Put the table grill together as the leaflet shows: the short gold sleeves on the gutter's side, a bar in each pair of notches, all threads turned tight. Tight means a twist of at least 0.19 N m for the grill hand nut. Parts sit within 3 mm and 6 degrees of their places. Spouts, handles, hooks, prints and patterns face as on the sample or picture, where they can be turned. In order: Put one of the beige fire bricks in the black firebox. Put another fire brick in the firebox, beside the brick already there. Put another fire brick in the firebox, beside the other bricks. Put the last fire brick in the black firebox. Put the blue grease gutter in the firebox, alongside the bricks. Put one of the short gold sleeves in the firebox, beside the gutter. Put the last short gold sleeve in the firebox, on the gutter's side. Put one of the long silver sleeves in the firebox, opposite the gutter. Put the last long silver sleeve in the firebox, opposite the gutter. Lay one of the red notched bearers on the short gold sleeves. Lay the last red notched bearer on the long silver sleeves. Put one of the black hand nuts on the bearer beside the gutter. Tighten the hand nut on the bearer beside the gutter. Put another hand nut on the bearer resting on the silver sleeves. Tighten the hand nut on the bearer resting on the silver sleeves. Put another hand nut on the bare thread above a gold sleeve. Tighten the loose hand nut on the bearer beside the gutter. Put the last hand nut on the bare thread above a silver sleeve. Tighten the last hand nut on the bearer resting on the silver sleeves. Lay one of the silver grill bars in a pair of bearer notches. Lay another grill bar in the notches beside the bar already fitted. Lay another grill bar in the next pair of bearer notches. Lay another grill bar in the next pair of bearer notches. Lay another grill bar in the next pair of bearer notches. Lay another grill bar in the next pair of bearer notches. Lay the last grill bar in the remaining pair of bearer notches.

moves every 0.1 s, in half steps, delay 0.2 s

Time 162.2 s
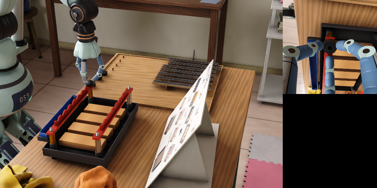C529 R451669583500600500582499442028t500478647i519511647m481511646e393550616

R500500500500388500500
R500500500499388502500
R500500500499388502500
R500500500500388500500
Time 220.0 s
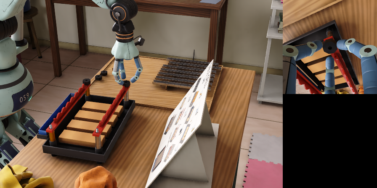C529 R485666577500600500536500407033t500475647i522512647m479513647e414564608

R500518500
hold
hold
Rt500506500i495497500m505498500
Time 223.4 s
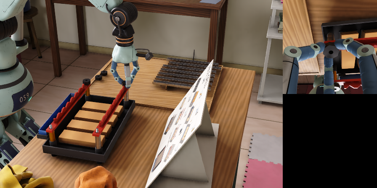C529 R485670578500600500422500437021t500482645i520507646m482502644e416565608

R491502498500510503500t500527483i464478470m527503485
Rt500513492i480478479
Rt500507497i490478487m523503488
Rt500485512i522497512m496518511
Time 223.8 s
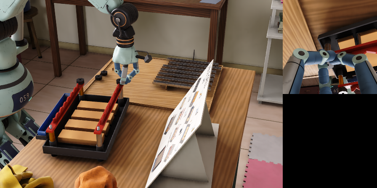C529 R485671576500600500414500448005t500504634i492511634m495487634e416565607

Rt500484512i519498512m493516509
R497500503500500500500t500487510i515496510m496515507
R496504502t500490506i508496504
Ri501497500m501515504
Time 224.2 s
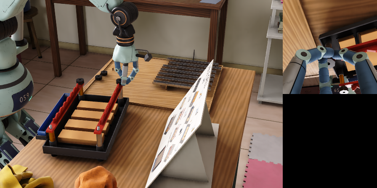C529 R485670577500600500414500449002t500500640i500512642m490489642e416565608

R500500500500500500500i501497500m501517505
Rt500492504i501497500m500519505
Rm501517504
Rm501517503
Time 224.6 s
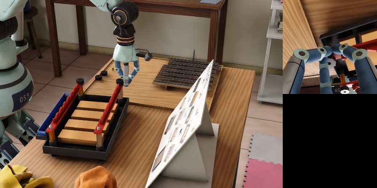C529 R486669577501600500414501450004t500495643i509507647m488493645e416565608

Rm501518504
R494500498t500487502i507503500m495524503
R494494498t500480502i512507500m486530502
R493486497m483531502
R494480501t500492500i507504500m481525502
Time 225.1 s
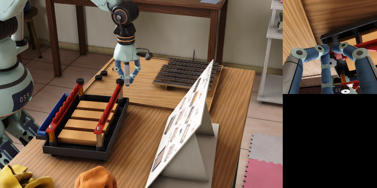C529 R486668577501600500414501450010t500486646i512507647m490501644e416565608

R496478502t500498500m484519502
Rm497498501
Rm505488501
R500500500m507486500
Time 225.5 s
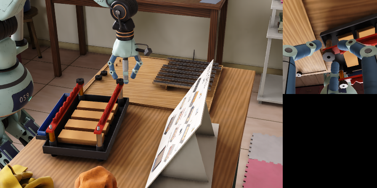C529 R485664577501600500414500449045t500474646i521513647m472530646e414564609

Rm505489500
R499498504
R491492518500498500500
R480490538500496500500
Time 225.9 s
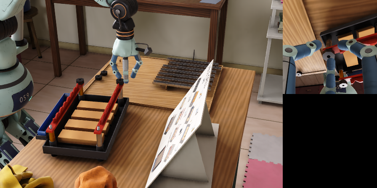C529 R485664577500600500414500449036t500474646i522513647m477515647e414563609

R467492563500492500500
R458498584500490500500
R452510595500490500500
R450522596502490501500
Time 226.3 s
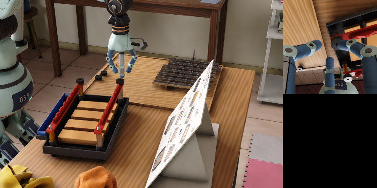C529 R480663587501600500416500445035t500474646i522513647m478513647e409559613

R452530595502490501500
R453534593502490501500
R452534595502490501500
R451532592500490500500
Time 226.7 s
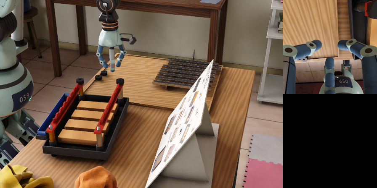C529 R469668608501600500421500439035t500474646i522513647m478513647e402553620

R450534593502490501500
R452536595502490501500
R455536587502490501500
R461538574502492501500
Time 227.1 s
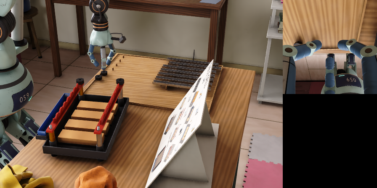C529 R458675629500600499425500433035t500474646i522513647m478513647e398550626

R475538549502494501500
R487534526
hold
R499504502
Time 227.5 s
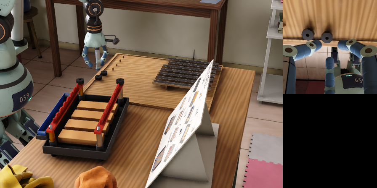C529 R451683642500600499429499429035t500474646i522513647m478513647e400551631

hold
hold
R506518499
R509534502501502498500
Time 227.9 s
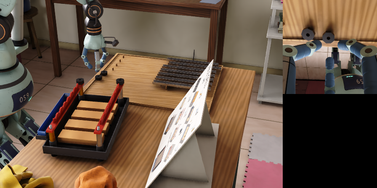C529 R451685643500600500429500429035t500474646i522513647m478513647e402552631

R509540502
R504538501
R502532501
R500524500
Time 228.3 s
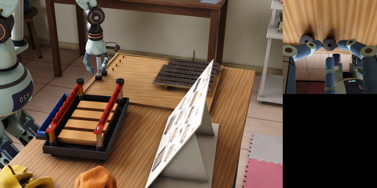C529 R452691643500600500429500430035t500474646i522513647m478513647e407555632

R500512500
hold
hold
hold
